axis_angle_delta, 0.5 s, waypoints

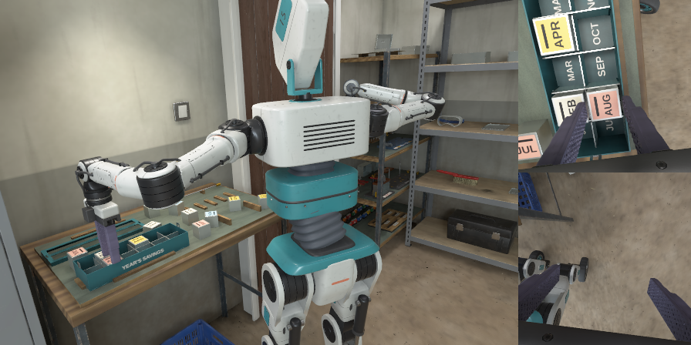R 288 -330 219, 0 0 -100, 0 -100 0, 128. L 109 622 77, 0 0 -100, -92 -40 0, 52. Base. Camera -864 523 566, 89 -34 -29, -37 -93 -6

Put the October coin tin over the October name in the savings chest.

left position: 3.0 -1.1 2.1; rotation: 0.00 0.00 1.00 5.2; gripper: 5.9
base: 0.0 0.0 0.0
